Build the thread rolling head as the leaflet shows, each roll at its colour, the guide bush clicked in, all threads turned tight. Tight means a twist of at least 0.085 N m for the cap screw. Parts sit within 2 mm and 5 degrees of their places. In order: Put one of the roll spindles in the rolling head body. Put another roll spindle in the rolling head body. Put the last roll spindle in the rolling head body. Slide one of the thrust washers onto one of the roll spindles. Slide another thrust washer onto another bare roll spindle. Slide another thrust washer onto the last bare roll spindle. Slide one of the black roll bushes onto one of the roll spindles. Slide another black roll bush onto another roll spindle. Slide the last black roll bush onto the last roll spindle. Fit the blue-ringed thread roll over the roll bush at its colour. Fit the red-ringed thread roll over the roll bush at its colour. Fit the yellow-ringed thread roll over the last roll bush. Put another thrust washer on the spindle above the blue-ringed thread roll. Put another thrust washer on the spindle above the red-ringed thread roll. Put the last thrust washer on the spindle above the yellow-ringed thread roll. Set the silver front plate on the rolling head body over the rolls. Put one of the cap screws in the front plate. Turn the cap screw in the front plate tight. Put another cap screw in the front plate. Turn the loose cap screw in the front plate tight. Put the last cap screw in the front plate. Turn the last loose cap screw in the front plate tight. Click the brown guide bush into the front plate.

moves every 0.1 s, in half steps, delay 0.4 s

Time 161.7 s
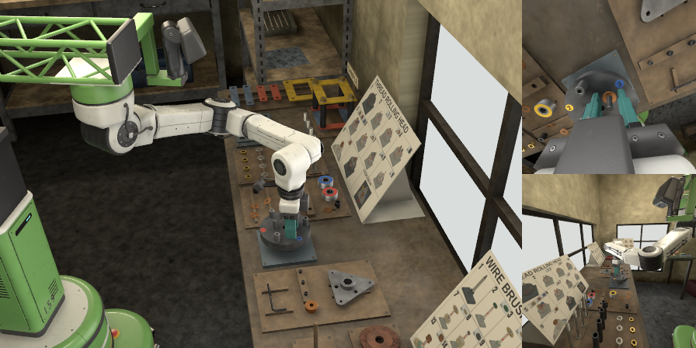C536 R508776559500600500482500402032e459721625

R529436544500492500500
R543470567500490500500e490472518
R553508580500490500500e483486520
R556536582500490500500e484502513
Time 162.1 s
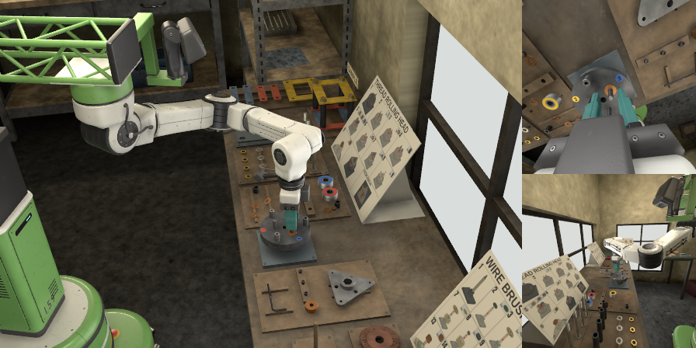C536 R508767560500600500483500401032e460717626

R556554582500490500500e486518506
R553560580500490500500e490520501
R552568575501490499500e496520496
R549570573501490499500
